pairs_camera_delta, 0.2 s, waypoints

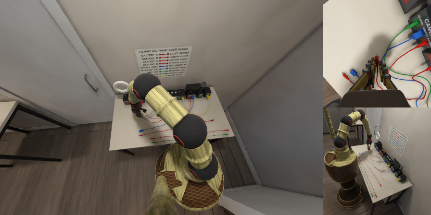R -217 76 1056, -3 48 88, 38 -81 45, 10. Base. Head -6 61. Camera 1051, 0 -48 -88

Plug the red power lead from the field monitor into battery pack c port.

position x=+32 y=-23 z=+12 rotation rx=+0.3 ry=+6.3 rz=+11.4 grip=-10
